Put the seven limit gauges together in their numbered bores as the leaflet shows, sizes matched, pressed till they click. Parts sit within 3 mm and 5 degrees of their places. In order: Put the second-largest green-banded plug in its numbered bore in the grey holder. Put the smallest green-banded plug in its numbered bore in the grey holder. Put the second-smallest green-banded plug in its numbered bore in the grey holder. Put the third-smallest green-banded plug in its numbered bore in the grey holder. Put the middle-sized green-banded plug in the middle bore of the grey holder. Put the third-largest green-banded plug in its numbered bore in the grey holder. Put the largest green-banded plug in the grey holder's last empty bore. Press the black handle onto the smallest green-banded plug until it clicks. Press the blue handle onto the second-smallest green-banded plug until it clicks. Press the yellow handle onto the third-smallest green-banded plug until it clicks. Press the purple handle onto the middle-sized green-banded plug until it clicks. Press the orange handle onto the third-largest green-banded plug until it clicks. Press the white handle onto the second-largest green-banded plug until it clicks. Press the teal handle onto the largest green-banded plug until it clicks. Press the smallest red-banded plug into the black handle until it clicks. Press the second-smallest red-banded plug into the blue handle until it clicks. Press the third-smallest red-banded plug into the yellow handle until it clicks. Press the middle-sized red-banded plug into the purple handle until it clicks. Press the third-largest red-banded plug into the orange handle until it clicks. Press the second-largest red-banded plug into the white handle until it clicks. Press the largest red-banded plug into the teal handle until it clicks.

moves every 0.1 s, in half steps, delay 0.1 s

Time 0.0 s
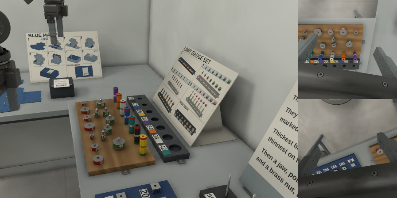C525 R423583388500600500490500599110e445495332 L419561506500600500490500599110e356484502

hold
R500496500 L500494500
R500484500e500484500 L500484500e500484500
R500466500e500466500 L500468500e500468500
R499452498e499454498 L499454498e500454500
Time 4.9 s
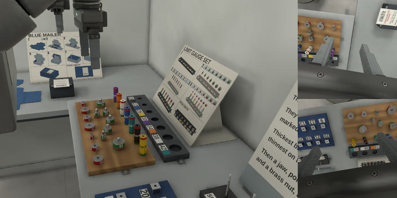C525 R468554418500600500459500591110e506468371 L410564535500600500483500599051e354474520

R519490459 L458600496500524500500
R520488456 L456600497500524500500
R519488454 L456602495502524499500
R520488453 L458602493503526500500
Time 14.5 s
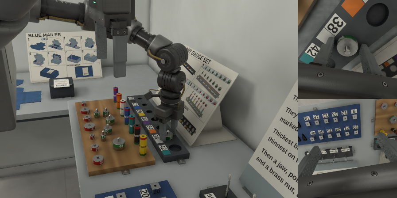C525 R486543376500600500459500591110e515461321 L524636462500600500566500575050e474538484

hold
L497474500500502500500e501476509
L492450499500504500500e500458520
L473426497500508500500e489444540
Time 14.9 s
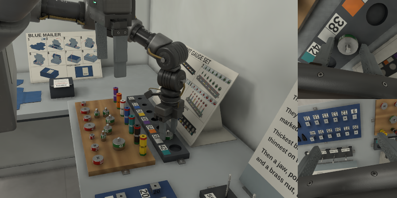C525 R486543377500600500459500591110e515461321 L523631462501600500567500574050e474534486

L449418495500510500482e478444555
L425426493500510500500e467448564
Re502500503 L407446491498510501500e468450558
L396466489500512503500e469454552
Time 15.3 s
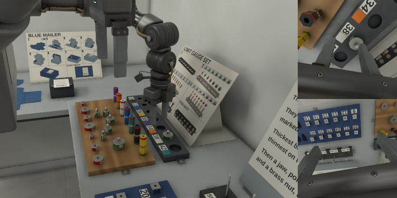C525 R486543377500600500459500591110e515461321 L510617460501600500572499569032e469523498

L390482488500512503500e469470545
L388494485500512503500e471488541
L387506488498512501500
L387516488500510500500
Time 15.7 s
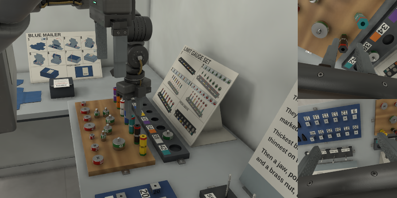C525 R486543376500600500459500591110e515461321 L488614458501600500578499563032e462519506

L393528489501510502500
L411536490500510503500
L435540493500510503500
L461536494
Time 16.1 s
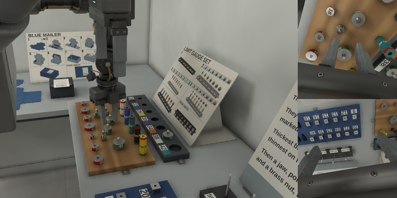C525 R486543377500600500459500591110e515461321 L469621456500600500582500557032e460526510

L482528496500504500500
L493516498
hold
hold
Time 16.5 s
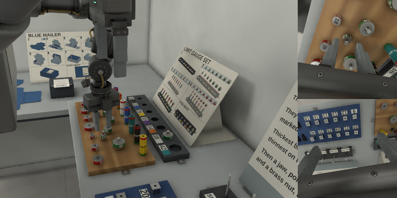C525 R486543377500600500459500591110e515461321 L467625455500600500583500556032e459530509

hold
L502510499
L502522499
L500534497e502522496
L500536500
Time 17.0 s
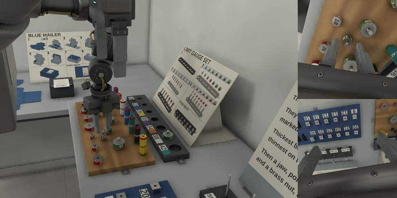C525 R486543376500600500459500591110e515461321 L467629455500600500583500556032e460533509

L500528500
L500516500
L500506500
hold
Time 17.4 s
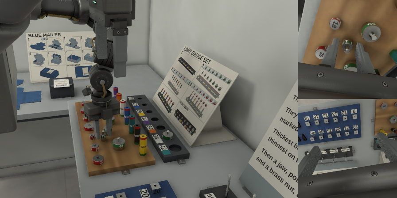C525 R486543377500600500459500591110e515462321 L467633455500600500583500556032e459536508

hold
L500500500500500500468
hold
hold
hold
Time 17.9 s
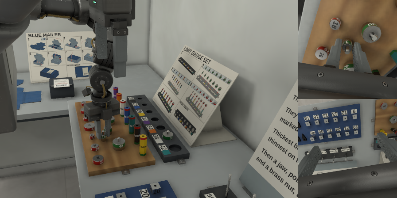C525 R486543377500600500459500591110e515462321 L467633455500600500583500556017e459536508

hold
hold
L501476504
L503450510500498500500
L512428533500494500500
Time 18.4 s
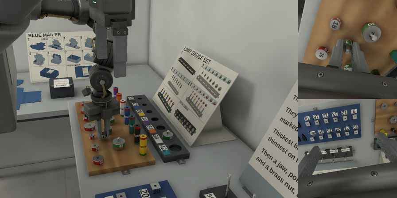C525 R486543377500600500459500591110e515462321 L467630456501600500583500556017e459532510

L518424559498492501500
L526432583498492501500
L531448596500492500500e435446557
L535462606500492500500e435460550
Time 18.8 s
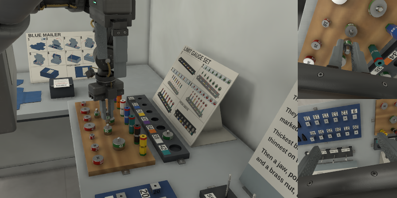C525 R486543376500600500459500591110e515462321 L471616468500600499580500560017e448520520

L534474609500492500500e439470542
L534484609502492499500
L534490609502492499500
L536496610503492500500
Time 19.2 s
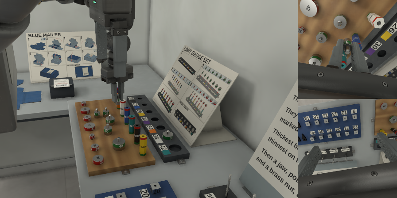C525 R486543377500600500459500591110e515461321 L478611490500600499576500565017e437515528

L536502610501492502500
L535510613500494500500
L536516610502494499500
L534522609502492499500e508510497
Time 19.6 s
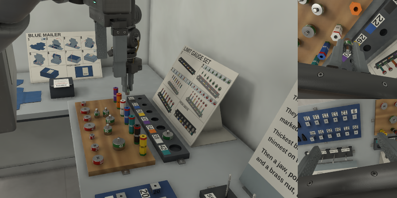C525 R486543377500600500459500591110e515461321 L485612513499600499573501568017e433517530

L535526606502492499500e519516491
L534538601502492499500e531526485
L532548595502492499500
L526554577502492499500
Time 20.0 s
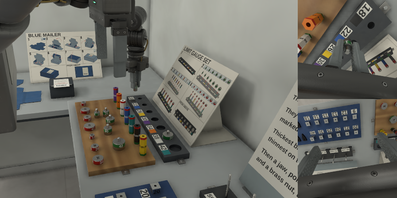C525 R486543377500600500459500591110e515462321 L492618535500600499569501572017e439522527

L519556553
L510548527503496500500
L505534511
L501518502502498499500
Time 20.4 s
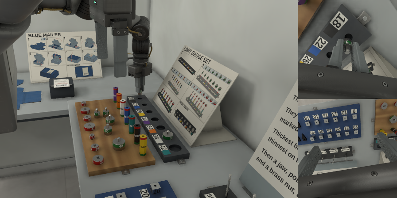C525 R486543377500600500459500591110e515462321 L495629545500600499566501575017e445530522

hold
hold
hold
hold
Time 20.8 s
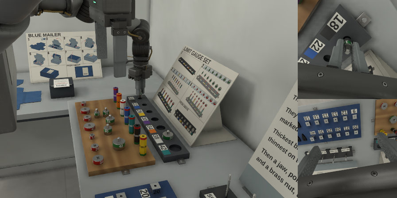C525 R486543377500600500459500591110e515462321 L495630545500600500566500575017e445531522

L499502498
L498506497
L499510498
L500510500
L500512500
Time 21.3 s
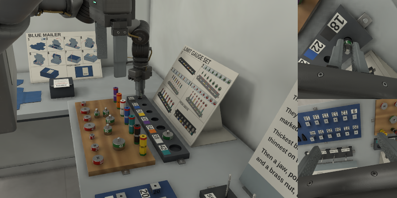C525 R486543377500600500459500591110e515462321 L495632545500600500566500575017e445532522

L500512500
L500512497
L499510498
L500510500
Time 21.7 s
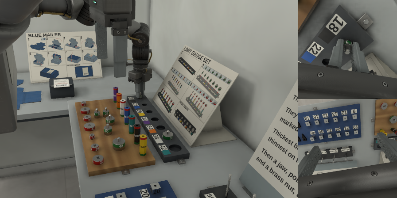C525 R486543377500600500459500591110e515462321 L495634545500600500566500575017e446534522

L500506500
hold
L500502500
hold
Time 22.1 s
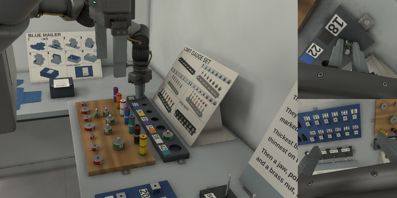C525 R486543376500600500459500591110e515462321 L495635545500600500566500575017e446535521

L500502500500500500513
hold
hold
hold
hold
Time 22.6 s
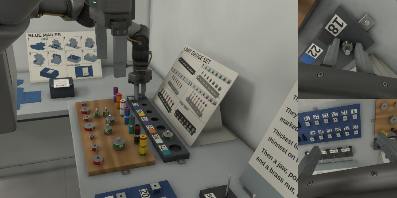C525 R486543377500600500459500591110e515462321 L495635545500600500566500575030e446535521

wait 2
L500476500500494500500
L499452498500486500500
L493424490500478500500
L479412478500474500506
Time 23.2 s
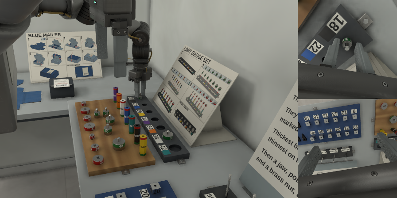C525 R486543377500600500459500591110e515462321 L495629545500600500561500579030e443529524

L463418460500472500500e441438541
L446436440498472501500
L435460428498472501500
L431478422498470501500
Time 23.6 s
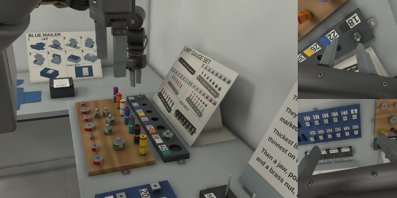C525 R486543376500600500459500591110e515462321 L487614535501600500544499590036e429519532

L428496419498470501500
Re500500500 L428508419498470501500e456506517
L428516419498472501500
L427522417498472501500
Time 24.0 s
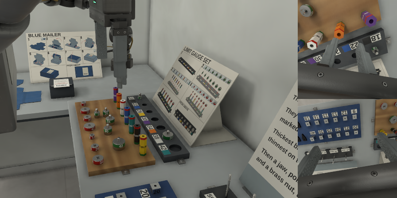C525 R486543377500600500459500591110e515462321 L473613519501600501524499597036e419520536

L430528420498472501500
L433534425498472501500
L443536435498474501500
L455534449498476501500e506524495
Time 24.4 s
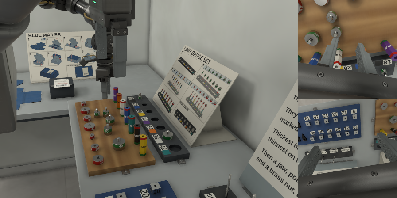C525 R486543376500600500459500591110e515462321 L459619503501600501505499600036e416526537

L472530466498482501500e508516497
L484524482498488501500
L493512490
hold
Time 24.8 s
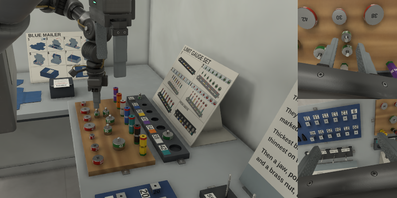C525 R486543376500600500459500591110e515462321 L454625497500600500493500600036e417529537

hold
hold
L500512500
L499524498
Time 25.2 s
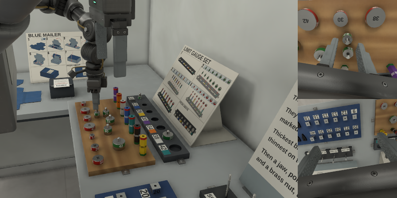C525 R486543376500600500459500591110e515462321 L454625497500600500493500600036e417529537

L499534498
L499536498
L500528500
L500516500
